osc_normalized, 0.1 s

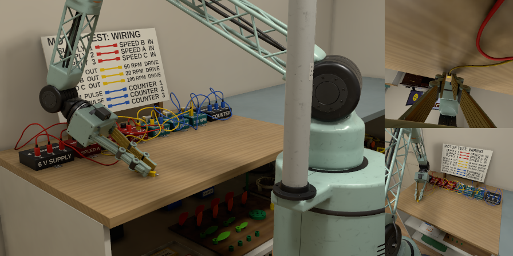R 467 220 27, -79 -30 -53, 35 -94 0, 19. Camera -522 988 489, 69 -67 -27, -70 -71 -2

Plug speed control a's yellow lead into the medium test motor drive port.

[0.000, 0.000, 0.000, 0.000, 0.000, 0.000, 0.98]
